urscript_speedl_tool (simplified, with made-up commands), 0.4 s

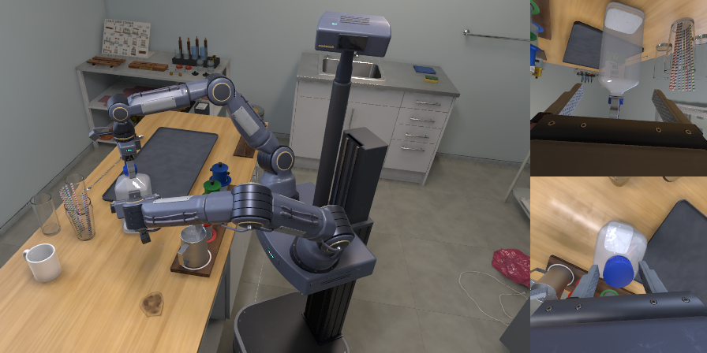R -413 738 1068, 0 100 0, -46 0 89, 62. L -358 760 928, -32 47 82, -93 1 -36, 110. Base. Camera 992, 3 57 82, 100 -6 0

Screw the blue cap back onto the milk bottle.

right: speedl(in_tool([-0.001, 0.001, -0.130, 0.00, 0.00, 0.00]), a=5)
right: rq_move(111)
left: speedl(in_tool([0.000, 0.000, 0.000, 0.00, 0.00, 0.00]), a=5)
left: rq_move(0)
set_base([0.000, 0.000, 0.000])
